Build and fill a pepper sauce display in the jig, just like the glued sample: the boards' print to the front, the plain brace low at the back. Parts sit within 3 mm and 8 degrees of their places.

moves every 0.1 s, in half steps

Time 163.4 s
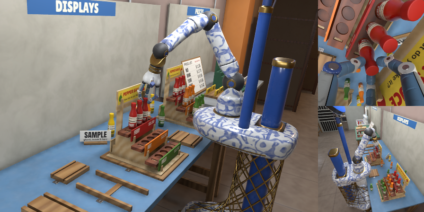C519 R492614599479597509413477544025t500480646i517510647m482510646e562517639

Ri505503499m496502500
R500500500m498501500
hold
hold
hold
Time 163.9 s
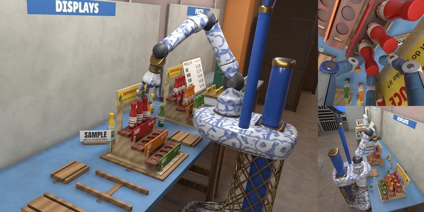C519 R492614599479597509413477544033t500476647i522513646m479512646e562517639

R503480500
R503462500e516492505
R506460502
R509468508t500499500m499500500
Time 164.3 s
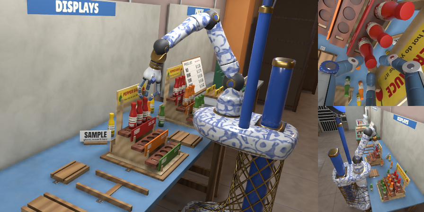C519 R493609599479597509413477545033t500476647i522513646m479512646e565515640

R520474524
R532478546t500498500i501500500m498501500
R541482570
R547488585500500497500t500498500i502501500m498502500
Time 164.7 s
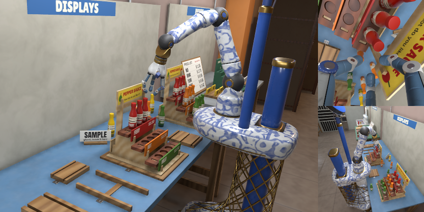C519 R499604608479597509413477544036t500474647i522513646m478513646e576510640

R547502592m499501500
R541518592501500496500t500498500i502501500m498501500
R530538591501500496500t500498500e525496505
R518554586499500494500t500497500i502501500m498501500
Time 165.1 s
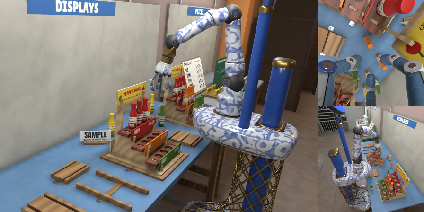C519 R507607626480598509413479544040t500472647i524514646m476514646e589507637

R505570573i502501500
R492582555498500496500
R479590526499500494500m499501500
R466592504499500494500
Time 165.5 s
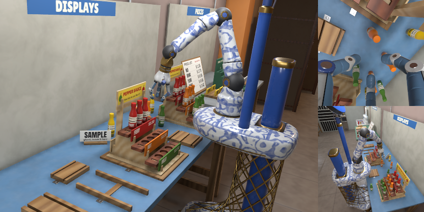C519 R506624638484599507412483544044t500470647i526515646m474515646e578512651

R463584483499500494500
R466570472
R473552476501500498500
R484536485
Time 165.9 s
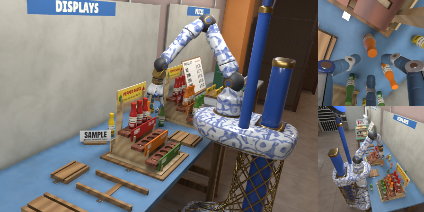C519 R500639634488599506411487544044t500470647i526515646m474515647e561521655

R493518492
hold
hold
hold
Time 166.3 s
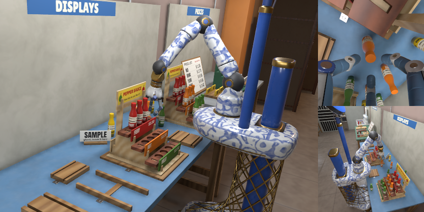C519 R499641633488599507411486544044t500470647i526515646m474515647e559522654

R497518500
R496536502
R496544502e470524509
R499540502e475522508
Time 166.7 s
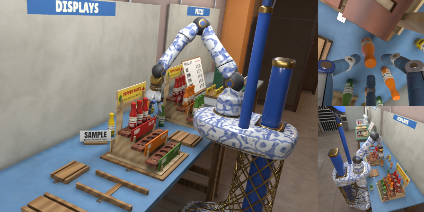C519 R498647633488599507411486544044t500470647i526515646m474515647e555525655

R499524502e485514503
Re496504499
hold
Rt500503500i498499500m502499500
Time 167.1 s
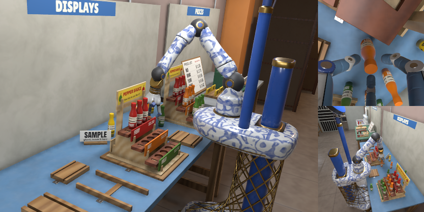C519 R498650634488599506411486544044t500470647i526515646m474515647e553527655

Rt500508500i493496500m507496500
Rt500512500i490494500m510494500
Rt500512500i490494500m510494500
Rt500501499i498499499m502499499
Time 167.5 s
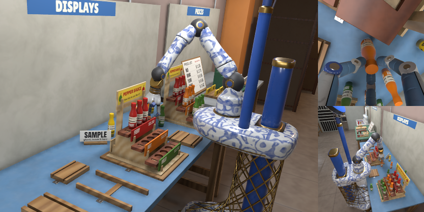C519 R498650634488599506411486544022t500482647i517509647m483510647e553527655

Rt500506498i492496497m507496497
Rt500510495i487493493m513493493
Rt500514494i483491491m516490491
Ri485491492
